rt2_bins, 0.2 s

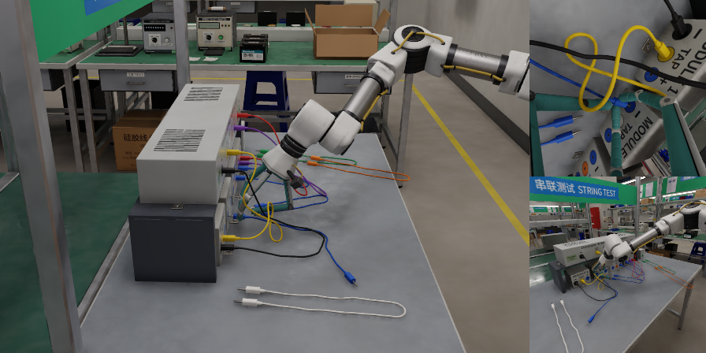R 845 -92 817, 56 2 -83, 83 3 56, 12, tips 0 -16 168, 10 2 196, -10 2 195. Base. Camera 736 1152 1460, 4 -92 -40, -100 -4 0

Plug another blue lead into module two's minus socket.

0 128 128 129 128 128 128 255 128 128 128 128 128 128 128 128 128 128 128 128
